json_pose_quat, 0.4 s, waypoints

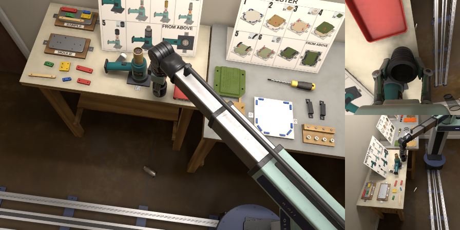R 610 -550 845, -1 0 -100, 23 97 0, 57. Base. Camera 566 11 1860, -2 -40 -92, -99 -12 7
{"arm": {"position": [0.610, -0.550, 0.845], "rotation": [0.004, -0.114, -0.993, 0.000], "gripper": 0.057}, "base": [0.000, 0.000, 0.000]}

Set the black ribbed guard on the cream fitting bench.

{"arm": {"position": [0.609, -0.550, 0.839], "rotation": [0.004, -0.114, -0.993, 0.001], "gripper": 0.070}}
